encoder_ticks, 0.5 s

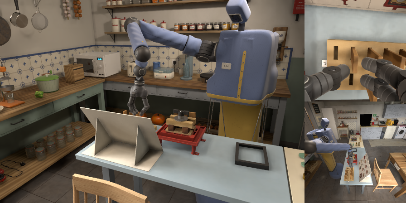R joints 127 53 -136 117 -71 9 -133, 665 -417 1000, 2 -8 -100, 18 -98 9, 17, tips 0 -20 176, 15 19 178, -15 19 178. Torso joints 710. Base. Camera 1665 417 1520, -76 -55 -33, -58 81 -3
3497,2651,500,3382,1241,2145,532,17,0,-20,176,15,19,178,-15,19,178,710,0,0,2048

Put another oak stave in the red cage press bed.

3432,2670,534,3375,1238,2101,523,17,0,-20,176,15,19,178,-15,19,178,709,0,0,2048
